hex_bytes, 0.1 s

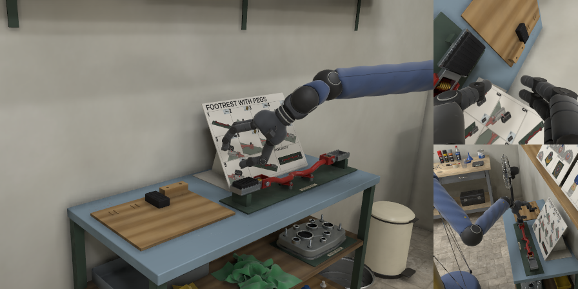R 74 396 1272, -69 69 21, -69 -72 9, 55, tips 0 -39 177, 15 38 178, -15 38 178. Camera 1370, 1 28 96, 100 -3 0

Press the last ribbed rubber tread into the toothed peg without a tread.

87F8A087F82F82168FA43800800800800800800800800800
